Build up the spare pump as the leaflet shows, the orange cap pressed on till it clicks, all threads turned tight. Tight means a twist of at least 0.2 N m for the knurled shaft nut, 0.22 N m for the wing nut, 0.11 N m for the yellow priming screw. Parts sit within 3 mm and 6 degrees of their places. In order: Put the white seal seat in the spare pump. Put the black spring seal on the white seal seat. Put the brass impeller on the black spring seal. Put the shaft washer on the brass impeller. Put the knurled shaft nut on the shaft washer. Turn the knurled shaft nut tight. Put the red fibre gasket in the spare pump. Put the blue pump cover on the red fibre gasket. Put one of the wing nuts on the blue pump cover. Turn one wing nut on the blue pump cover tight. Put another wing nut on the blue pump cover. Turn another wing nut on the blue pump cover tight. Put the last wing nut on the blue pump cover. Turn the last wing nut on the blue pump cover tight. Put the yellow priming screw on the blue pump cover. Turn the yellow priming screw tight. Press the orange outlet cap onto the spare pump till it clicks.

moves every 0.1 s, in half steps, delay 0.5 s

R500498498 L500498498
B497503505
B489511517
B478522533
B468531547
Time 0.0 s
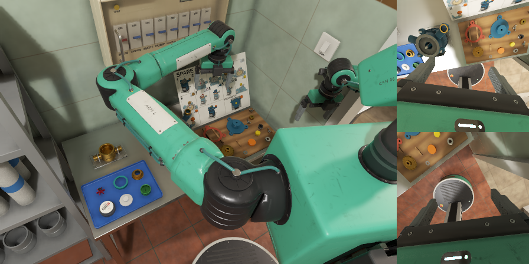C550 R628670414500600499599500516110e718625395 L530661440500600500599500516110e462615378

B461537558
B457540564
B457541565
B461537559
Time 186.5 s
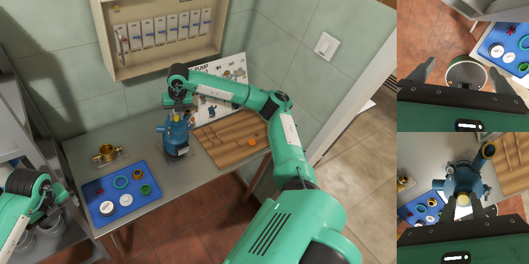C550 R498695425500600500594500533030e590658416 L414700322500600500562500578110e405655230

R500498496500622500500e494496501
R500498496500624500500
R500498496500624500500
R500498496498622500500
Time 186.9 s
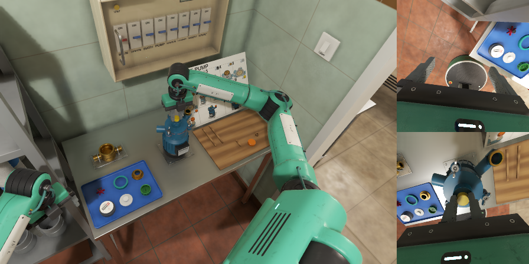C550 R498695425500600500594500534023e590658416 L414700322500600500562500578110e405655230

R500498496498622500500
R500498496498622500500
R500498498500624500500
R500498498500622500500
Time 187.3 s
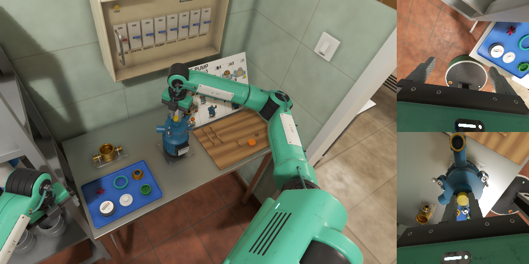C550 R498695425500600500586500449023e590658416 L414700322500600500562500578110e405655230

R500498498498622500500
R500498498500624500500
R500498498500622500500
R500498498500622502500
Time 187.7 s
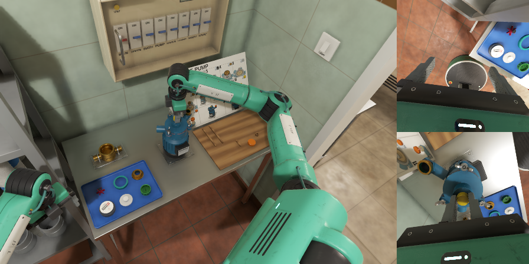C550 R498695425500600500514500401023e589659416 L414700322500600500562500578110e405655230

R500498498500622502500e496498500
R500498498500624500500
R500498498500624500500
R500498498500624502500
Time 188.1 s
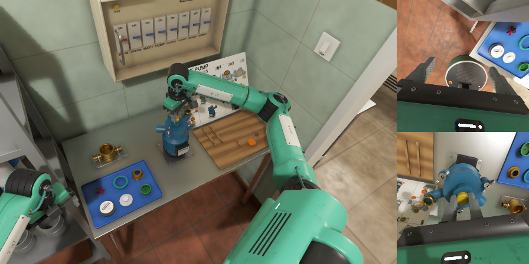C550 R498695425501600500431500428023e589660415 L414700322500600500562500578110e405655230

R500498498500622502500
R500498498500624500500
R500500498498600500500
R500500498500556500500
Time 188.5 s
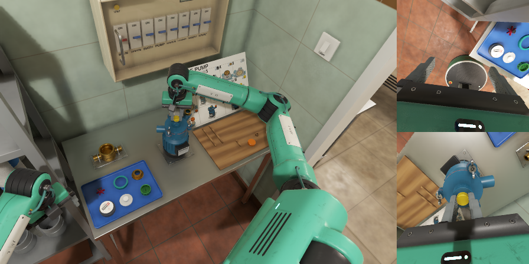C550 R498695425500600500400500508023e589660415 L414700322500600500562500578110e405655230

R502500498500522500500
hold
hold
R502500498500508500500
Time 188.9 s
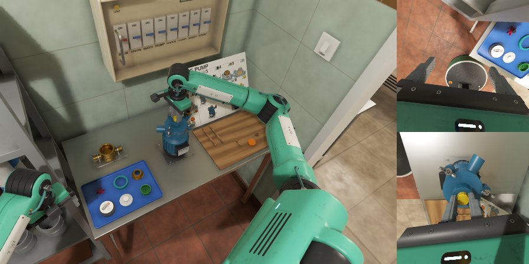C550 R498695425500600500444500583023e588662415 L414700322500600500562500578110e405655230

R502500498500514500500
R502500498500514500500
R500500498500510500500
hold
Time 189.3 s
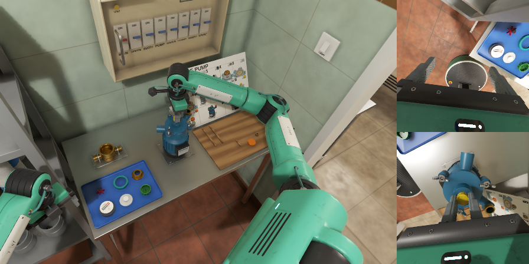C550 R498695425500600500466500594022e588662415 L414700322500600500562500578110e405655230

R500500498500504500500
hold
hold
R502500498500500500512
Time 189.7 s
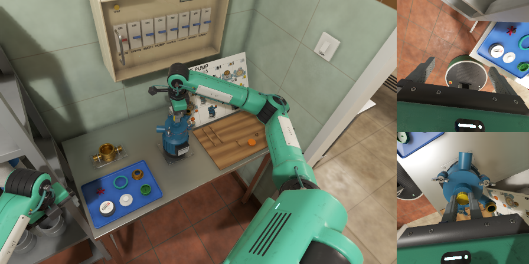C550 R498695425500600500472500596022e588662415 L414700322500600500562500578110e405655230

hold
hold
hold
R500494496
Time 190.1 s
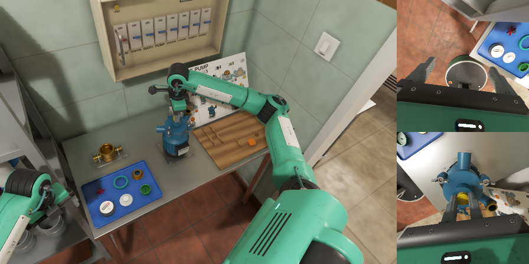C550 R498694425500600500475500597022e588663415 L414700322500600500562500578110e405655230

R502474498
R508456499500500500523
R536462500
R565484505
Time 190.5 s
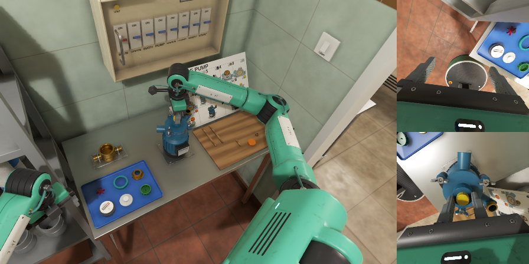C550 R498695425500600500475500597034e588663415 L414700322500600500562500578110e405655230

R587514509
R596536512
R598546512
R598548510
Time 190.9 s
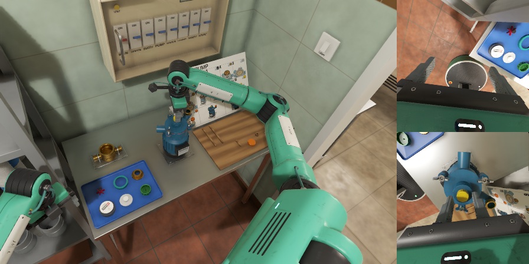C550 R499691425500600500475500597049e588661415 L414700322500600500562500578110e405655230

R595548508
R596550510
R596550510502500500500
R598550510
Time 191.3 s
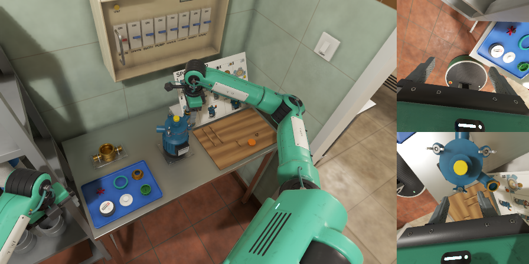C550 R515692427500600500475500597057e605660413 L414700322500600500562500578110e405655230

R596548510
R596548510
R596548510
R598550510
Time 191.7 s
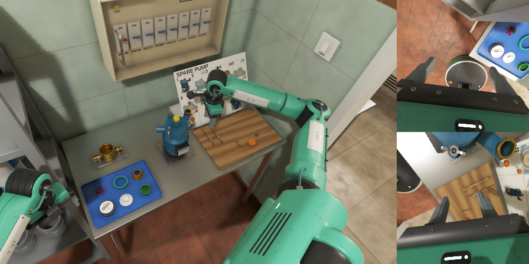C550 R535703430500600500475500597057e625658406 L414700322500600500562500578110e405655230

R596550510
R596548510
R596548510
R592548510e522480476
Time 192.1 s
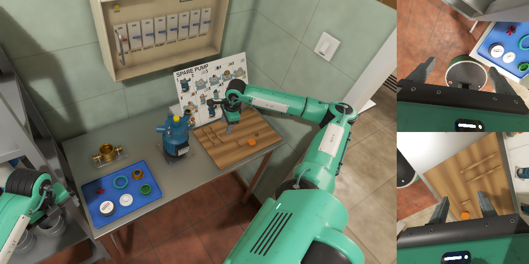C550 R556714433500600500475500597057e642651397 L414700322500600500562500578110e405655230

R573548508
R549544505
R524530499
R506512497
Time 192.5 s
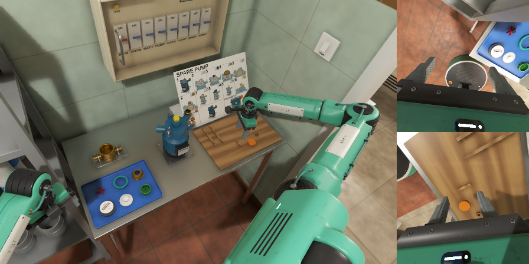C550 R576726436500600500475500597057e652642388 L414700322500600500562500578110e405655230

hold
hold
hold
hold
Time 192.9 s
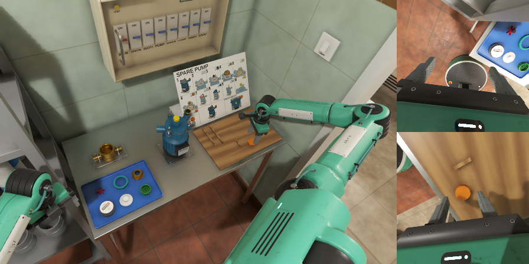C550 R592736438500600500475500597057e655638385 L414700322500600500562500578110e405655230

hold
hold
hold
R500512498
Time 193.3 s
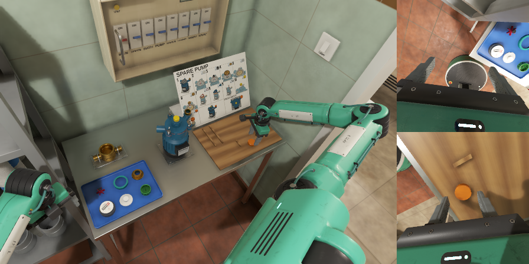C550 R592738438500600500475500597057e655638385 L414700322500600500562500578110e405655230

R500526498
R500534498
R500530500
R500518498
R500506498
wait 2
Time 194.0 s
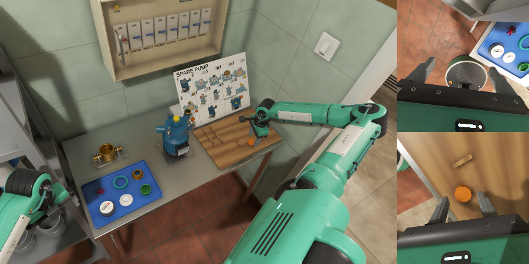C550 R592741438500600500475500597057e654639386 L414700322500600500562500578110e405655230

R500498496500500500460
R500498498500500500460
R500496498500500500460
R500496498502500500490
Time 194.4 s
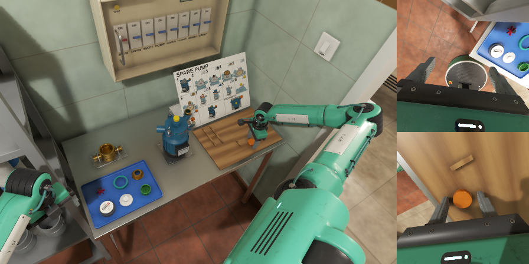C550 R592746438500600500475500597057e653641387 L414700322500600500562500578110e405655230

R500496498502500500490
R502498496500500500490
hold
hold
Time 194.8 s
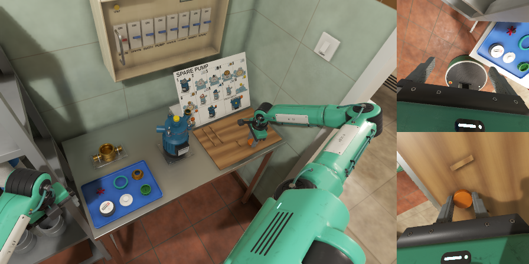C550 R592746438500600500475500597037e653641387 L414700322500600500562500578110e405655230

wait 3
R494474499
R484452500
R460440502
R436440505
R418440507
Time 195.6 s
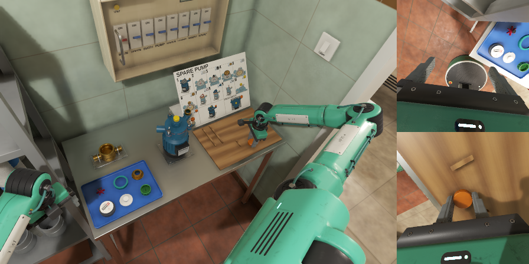C550 R592746438500600500475500597037e653641387 L414700322500600500562500578110e405655230

R410442508
R408444508
R410444508
R410442508
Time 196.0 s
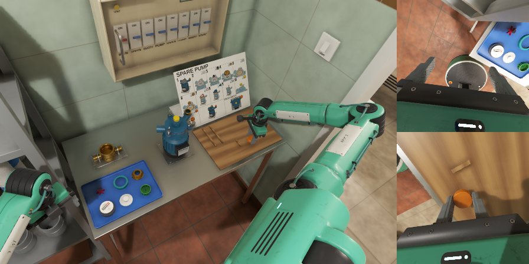C550 R588738439500600500475500597037e653640387 L414700322500600500562500578110e405655230

R410442508
R410444506
R408444506
R408442506e420522543
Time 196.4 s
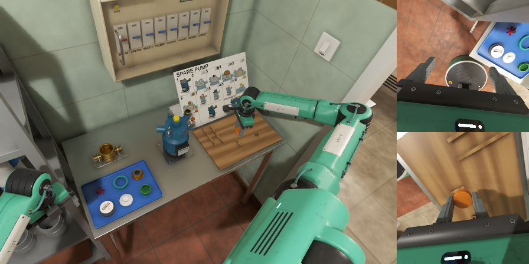C550 R570726441500600500475500597037e647647393 L414700322500600500562500578110e405655230

R410442508500500500500e412516542
R410442508
R410446508
R408446508
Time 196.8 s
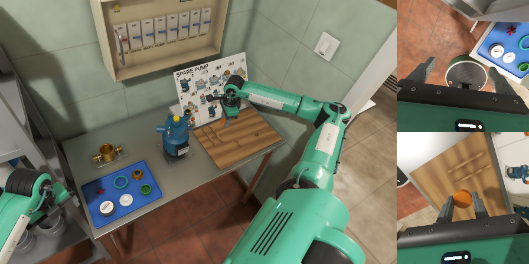C550 R551714442500600500475500597037e635655402 L414700322500600500562500578110e405655230

R410452506
R426478504
R448502504
R476512501
